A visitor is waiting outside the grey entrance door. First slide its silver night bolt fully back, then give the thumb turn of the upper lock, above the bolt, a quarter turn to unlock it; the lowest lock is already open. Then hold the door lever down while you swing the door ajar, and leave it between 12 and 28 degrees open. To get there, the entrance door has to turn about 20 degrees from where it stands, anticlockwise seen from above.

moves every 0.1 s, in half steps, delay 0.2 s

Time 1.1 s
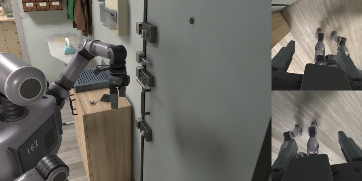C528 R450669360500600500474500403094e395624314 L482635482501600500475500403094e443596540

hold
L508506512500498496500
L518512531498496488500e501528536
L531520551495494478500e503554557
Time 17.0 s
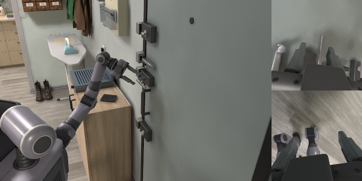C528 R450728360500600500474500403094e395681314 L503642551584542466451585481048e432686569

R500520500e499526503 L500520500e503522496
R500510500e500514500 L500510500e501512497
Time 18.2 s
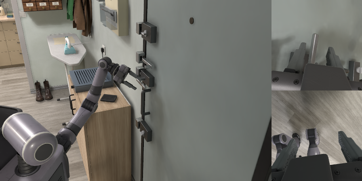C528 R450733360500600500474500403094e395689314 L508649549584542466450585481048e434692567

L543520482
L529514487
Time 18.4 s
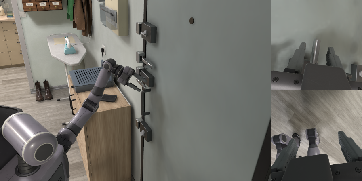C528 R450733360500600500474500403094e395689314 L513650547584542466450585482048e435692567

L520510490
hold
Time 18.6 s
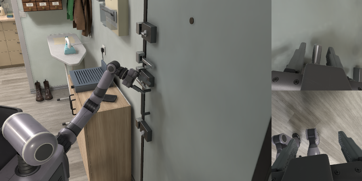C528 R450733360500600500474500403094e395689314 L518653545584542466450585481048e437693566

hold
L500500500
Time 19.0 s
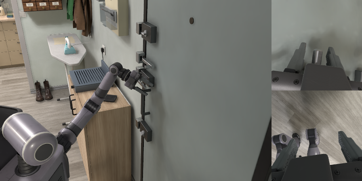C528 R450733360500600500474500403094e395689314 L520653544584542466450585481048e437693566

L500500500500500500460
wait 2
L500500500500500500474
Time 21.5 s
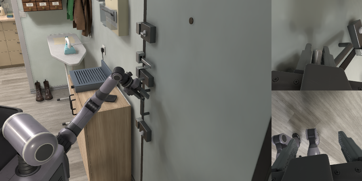C528 R451734360500600500474500403094e395689314 L516671552570571507431565532026e438690565

L466504486504498503500
L462502484504502498500
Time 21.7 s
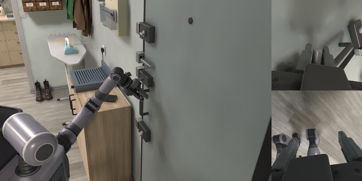C528 R451734360500600500474500403094e395689314 L514671552570571508431565532026e438691565

L458502479505508493500
L450500474508510489500
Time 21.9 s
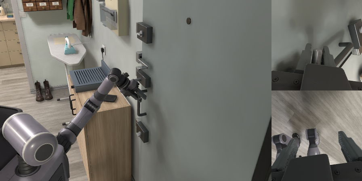C528 R450734360500600500474500403094e395689314 L511671550570570510431565531026e437691565

L443500469509510486500
L438498462511512486500
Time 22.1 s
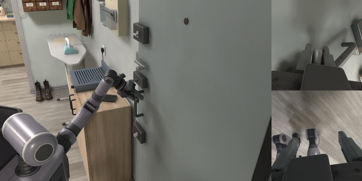C528 R450734360500600500474500403094e395689314 L506671547575566510436568534025e434695568

L433498458512512485500
L432498456512510485500
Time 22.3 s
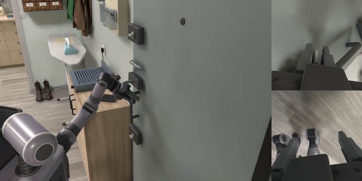C528 R450734360500600500474500403094e395689314 L500670543579560510441571539025e432697569

L435498457511510487500
L440498459511512487500
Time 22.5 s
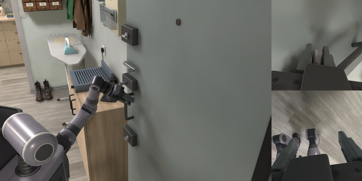C528 R450734360500600500474500403094e395689314 L493670538584553510448574543024e430699571

L447498462513512486500
L454498468513512486500
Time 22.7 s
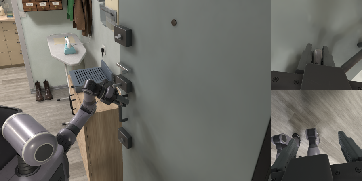C528 R450734360500600500474500403094e395689314 L487669533588547509454575548023e429700571

L460498471514512488500
L466500477514512488500
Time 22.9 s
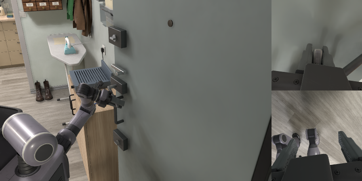C528 R450734360500600500474500403094e395689314 L482668528591541508461576553021e429700571

L472500481512514489500
L477500485511514487500
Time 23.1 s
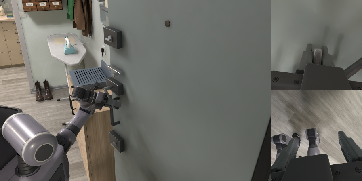C528 R450734360500600500474500403094e395689314 L479668525593536507466575557022e428700571

L483498489507512487500
L493490490494508485500
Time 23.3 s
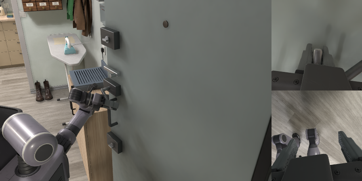C528 R450734360500600500474500403094e395689314 L477667523595532505472574561023e428701572

L503478489481506481500
L508470489472504476500
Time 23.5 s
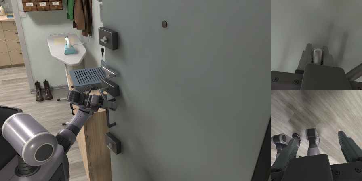C528 R450734360500600500474500403094e395689314 L476666521596527502478576561023e427702572

L508466489470502477500
L504466491470502477500
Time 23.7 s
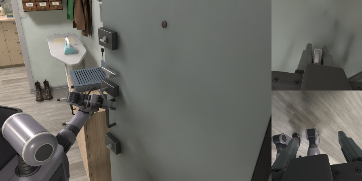C528 R450734360500600500474500403094e395689314 L477664520598521500483582555023e427702572

L503464492471502474500
L502464495471502474500
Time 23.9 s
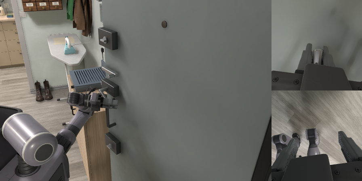C528 R450734360500600500474500403094e395689314 L479660518599510498492590543023e427703572

L500464496472502476500
L499462498472502476500
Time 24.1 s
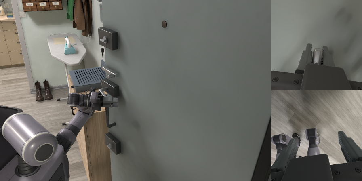C528 R450734360500600500474500403094e395689314 L479656518600501497500595533023e427704573

L497464499472502476500
L496478502483502484500
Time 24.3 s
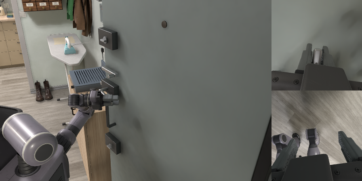C528 R450734360500600500474500403094e395689314 L480652517600492497508597522023e427704573

hold
L496498502
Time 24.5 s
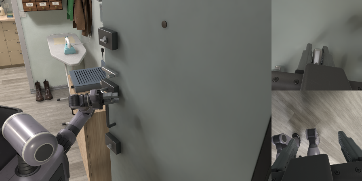C528 R450734360500600500474500403094e395689314 L480649517599486498514598515023e427704573

hold
L496500502501502497525
hold
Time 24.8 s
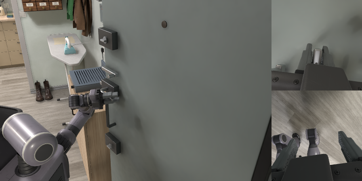C528 R450734360500600500474500403094e395689314 L480649517599486498514598514023e427704573

hold
hold
hold
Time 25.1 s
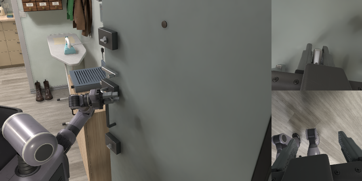C528 R450734360500600500474500403094e395689314 L480649517599486498515598514025e427704573

L499498498500500500500
L496500500500500500504
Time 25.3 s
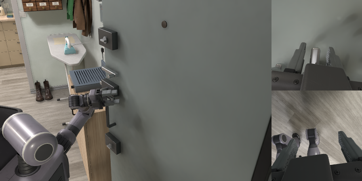C528 R450733360500600500474500403094e395689314 L479649518599485498515598515048e427705573

L475500499
L449502502500500500540
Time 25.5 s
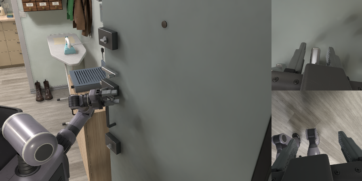C528 R450733360500600500474500403094e395689314 L479649517599485498515598515048e427705573

L429500503500500500540
L424500501500500500513
